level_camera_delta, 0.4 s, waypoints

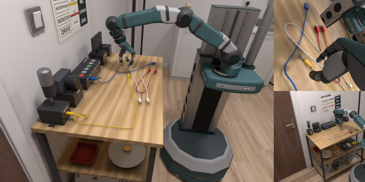R -45 441 946, -19 97 -15, 97 21 16, 16, tips 15 25 124, 16 68 125, 6 43 74. Base. Camera 525, 3 55 83, 100 -5 0

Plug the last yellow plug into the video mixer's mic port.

R511529503500501486496t500503500i499498500m500501500 B500500500
